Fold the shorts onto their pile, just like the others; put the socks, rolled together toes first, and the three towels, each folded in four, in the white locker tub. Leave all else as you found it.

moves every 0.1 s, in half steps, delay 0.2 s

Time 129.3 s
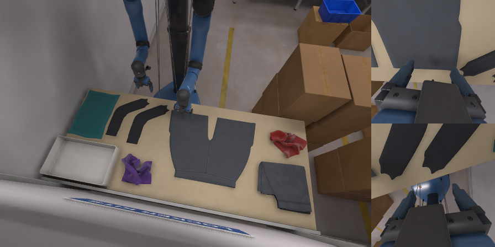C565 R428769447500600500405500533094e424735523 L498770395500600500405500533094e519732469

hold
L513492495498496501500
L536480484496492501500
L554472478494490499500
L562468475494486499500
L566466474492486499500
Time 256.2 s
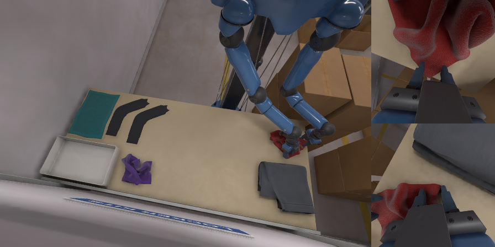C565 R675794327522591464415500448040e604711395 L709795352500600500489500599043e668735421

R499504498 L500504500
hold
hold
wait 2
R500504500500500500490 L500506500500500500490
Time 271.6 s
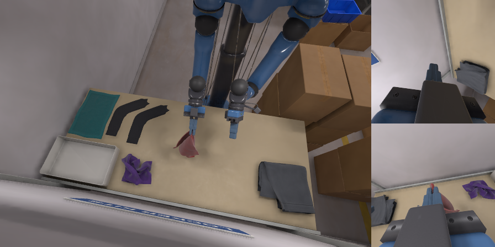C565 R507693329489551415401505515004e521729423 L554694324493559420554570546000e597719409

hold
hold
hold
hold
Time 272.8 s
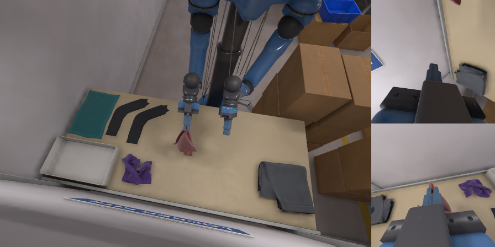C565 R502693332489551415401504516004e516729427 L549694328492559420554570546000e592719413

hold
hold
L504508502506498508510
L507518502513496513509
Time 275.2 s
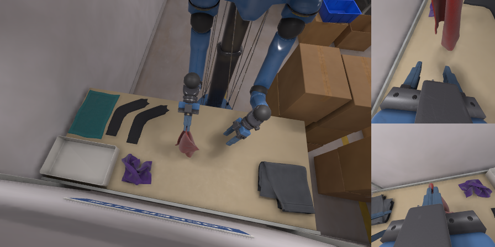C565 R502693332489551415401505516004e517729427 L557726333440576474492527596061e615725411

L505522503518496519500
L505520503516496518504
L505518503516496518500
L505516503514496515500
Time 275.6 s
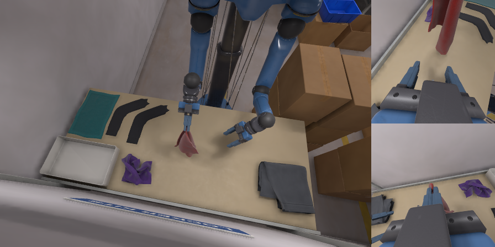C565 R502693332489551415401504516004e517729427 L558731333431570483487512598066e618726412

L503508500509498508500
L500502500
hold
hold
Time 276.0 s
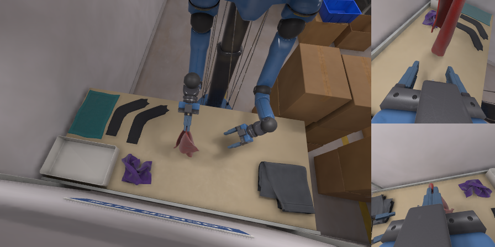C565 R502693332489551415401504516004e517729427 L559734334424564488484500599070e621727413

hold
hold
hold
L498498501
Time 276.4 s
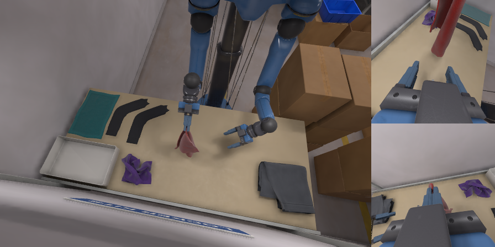C565 R502693332489551415401505516004e517729427 L559734334424564488484500599070e621727413

hold
hold
hold
hold
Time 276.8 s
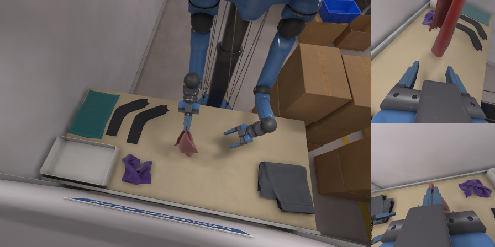C565 R502693332489551415401504516004e517729427 L558734334424564488484500599070e621727413

hold
hold
hold
hold
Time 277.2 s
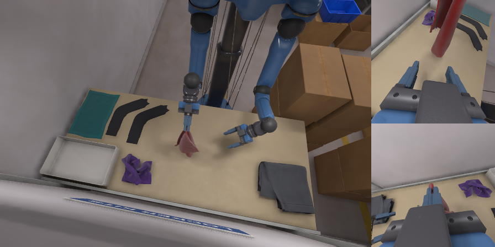C565 R502693332489551415401504516004e517729427 L558734334424564488484500599070e621727413

hold
hold
hold
hold
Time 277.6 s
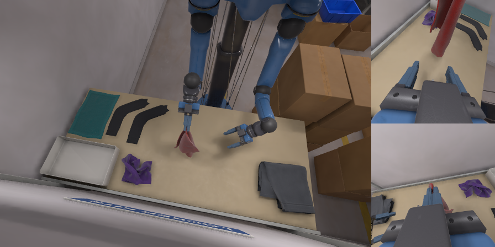C565 R502693332489551415401504516004e517729427 L558734334424564488484500599070e621727413

hold
hold
hold
hold
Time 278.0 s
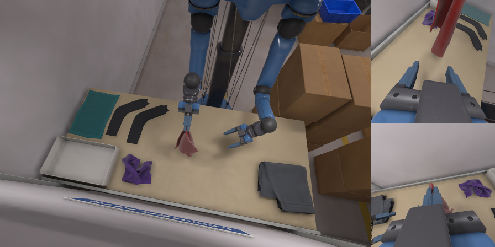C565 R502693332489551415401504516004e517729427 L558734334424564488484500599070e621727413

hold
hold
hold
hold
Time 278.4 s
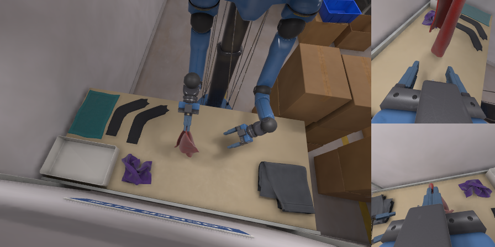C565 R502693332489551415401504516004e517729427 L558734334424564488484500599070e621727413

hold
hold
hold
hold
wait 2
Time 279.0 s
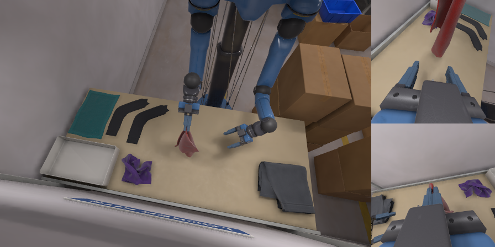C565 R502693332489551415401504516004e517729427 L558734334424564488484500599070e621727413

hold
hold
hold
hold
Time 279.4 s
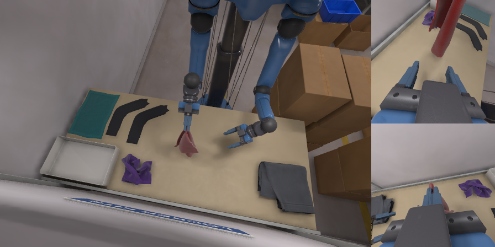C565 R502693332489551415401504516004e517729427 L558734334424564488484500599070e621727413

hold
hold
hold
hold
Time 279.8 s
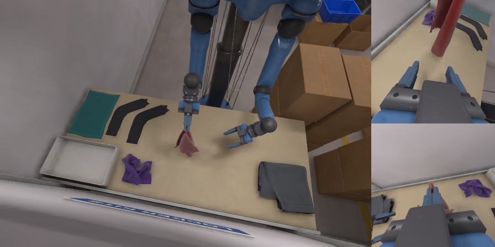C565 R502693332489551415401504516004e517729427 L558734334424564488484500599070e621727413

L486498488500504503497
L470498475499508508500
L463498468500510510500
L459500466500512510500
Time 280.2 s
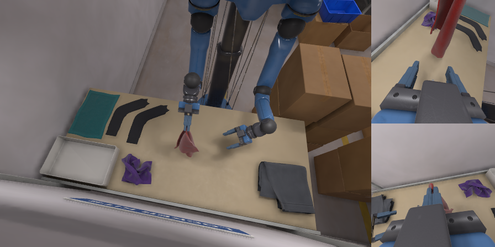C565 R502693333489551415401504516004e517729427 L556733332423563490486500599070e620726411

L454500467499514511491
L451500470498514514486
L449500474500514513500
L449502477500514513494
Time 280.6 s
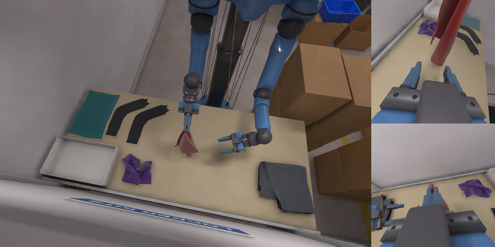C565 R502693332489551415401504516004e517729427 L546734325417556498497499600053e617721402

L447502481500514516500
L449504487500516516497
L449506494500514513500
L450506498499510508500
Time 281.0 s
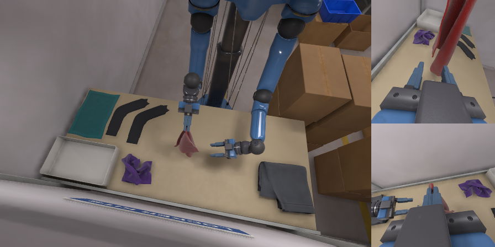C565 R502693332489551415401504516004e517729427 L535734320411546508508499600044e612713392

L451510503499506506500
L454516506
L455520507
L458520508
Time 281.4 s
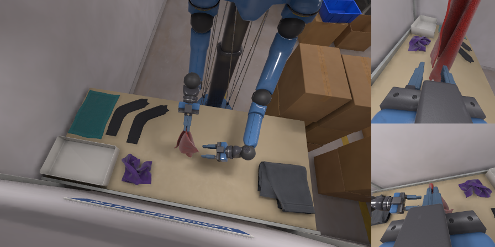C565 R502693332489551415401504516004e517729427 L523737320410540515516500599044e606705386

L461520508
L466518509
L481510505
hold
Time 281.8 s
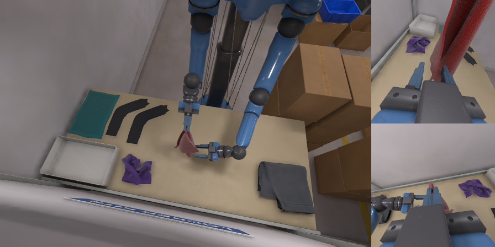C565 R502693332489551415401504516004e517729427 L514741321410540514516500599044e600700384

hold
hold
hold
hold
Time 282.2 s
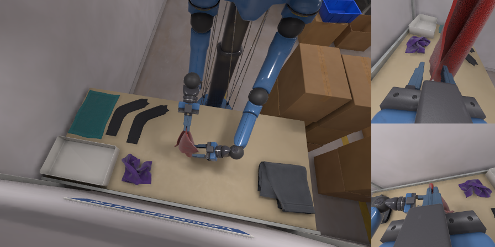C565 R502693332489551415401504516004e517729427 L513742322410540514515500599044e599699384

hold
hold
hold
hold
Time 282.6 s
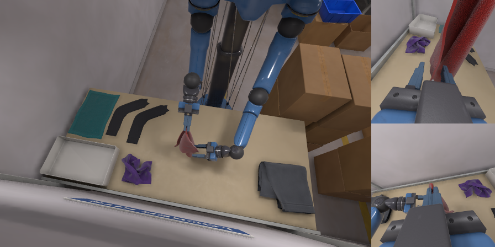C565 R502693332489551415401505516004e517729427 L513742322410540514515500599044e599699384

hold
hold
hold
hold
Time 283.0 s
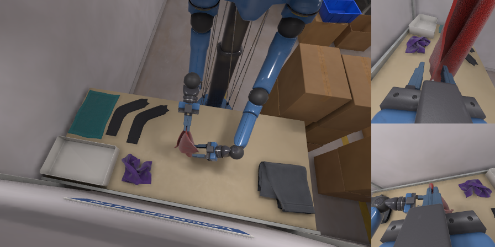C565 R502693332489551415401504516004e517729427 L513742322410540514515500599044e599699384

hold
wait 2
L497502502
L494506502500500500492
hold
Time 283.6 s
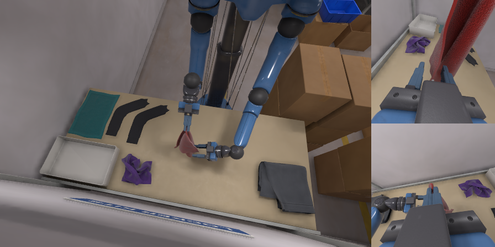C565 R502693332489551415401504516004e517729427 L513742322410540514515500599044e599699384

hold
hold
L500500500500500500492
hold
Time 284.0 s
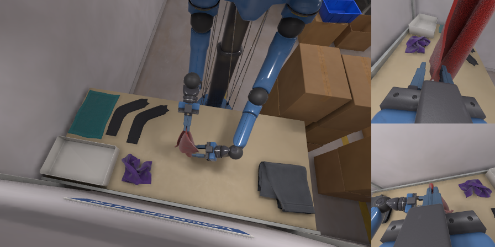C565 R502693332489551415401505516004e517729427 L512743322410540514515500599036e598698383

L500498500500500500492
hold
L501500502500500500492
hold
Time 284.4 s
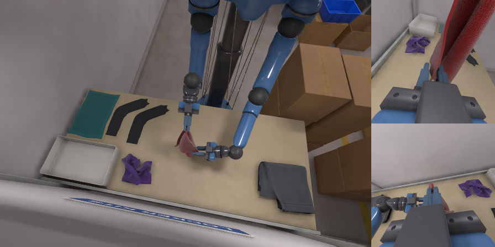C565 R502693332489551415401504516004e517729427 L512743322410540514515500599022e598698383

L500498500500500500494
L500498500
L500500500500500500497
hold
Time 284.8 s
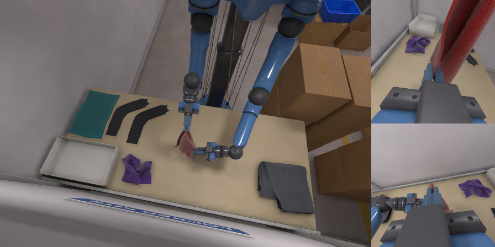C565 R502693332489551415401504516004e517729427 L512743322410540514515500599008e598698383

hold
hold
hold
hold
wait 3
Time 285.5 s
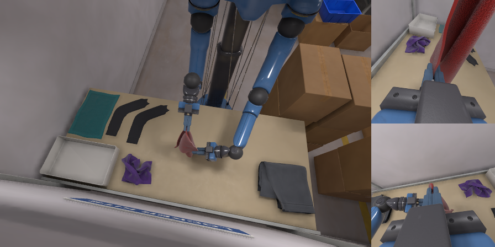C565 R502693332489551415401504516004e517729427 L512743322410540514515500599007e598698383

hold
hold
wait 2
L514494502494496492500
R500498497500498500500 L530488499489490486500
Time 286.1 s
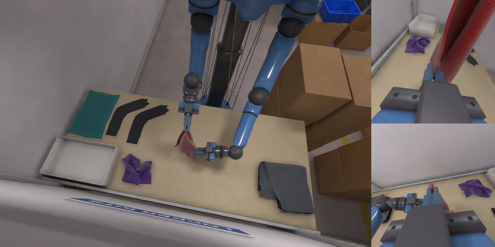C565 R502693332489551415401504516004e517729427 L512743322410540514515500599007e598698383

R502498499500496500500 L538486500488488484500
R502498499500496500500 L540484502485486484500
L541482501484486482500
R498500497500498500500 L541478501484486480500
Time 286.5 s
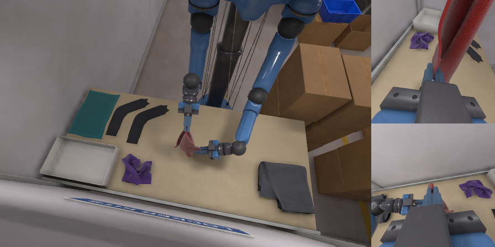C565 R502693332490552415401504514004e516729426 L517741322413549506510505599007e602708391

R499500496500496500500 L541476501483484478500
R499498496500496500500 L541476501481484479500
R500498497500496500500 L541472504480484478500
R500498497500494500500 L541468506482482476500
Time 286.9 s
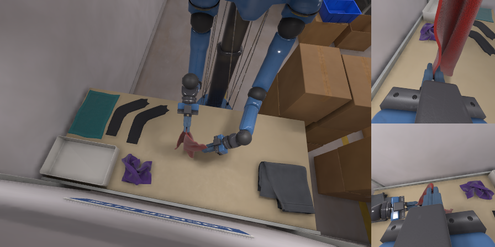C565 R502693331493552415401504511004e515728426 L528736322423563487499519598007e607718401

R500498497500494500500 L536466507482482476500
R500498497502496499500 L532464508479482476500
R499500496502496499500 L527462509479482473500
R501500494500494500500 L524460512479482473500
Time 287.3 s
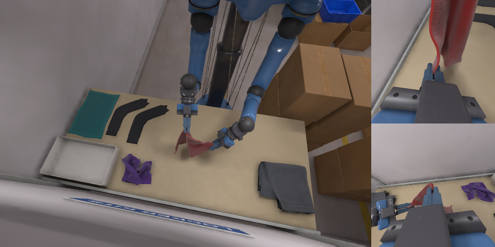C565 R502693330496552415400504507004e515728425 L536730323436571469491533594007e607721406

R502498496500494500500 L524458512480482475500
R500498497500496500500 L525456513480482475500
R500498497500496500500 L524454514480482475500
R500498497500494500500 L523452513480482475500
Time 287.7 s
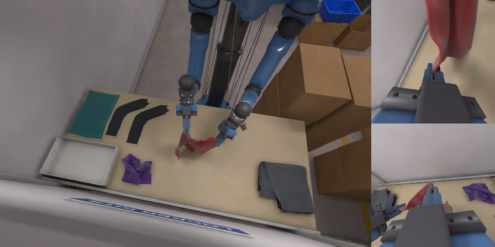C565 R502693329499552415400505504004e514727424 L542721325457575450486549586007e604722410

R499500496500494500500 L521450514480484478500
R499500496500496500500 L520452515480484478500
R500498497500496500500 L518452514483484478500
R502498499500496500500 L518452514484484480500
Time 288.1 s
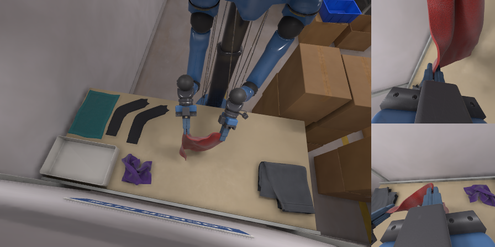C565 R502693328503553415400505500004e513727423 L547711328478572434486564575007e598721413

R500500497500496500500 L515454513484484480500
R500500497500496500500 L513456513485486481500
R500498497500496500500 L511458511486488483500
R500500497502496499500 L511464511488490484500
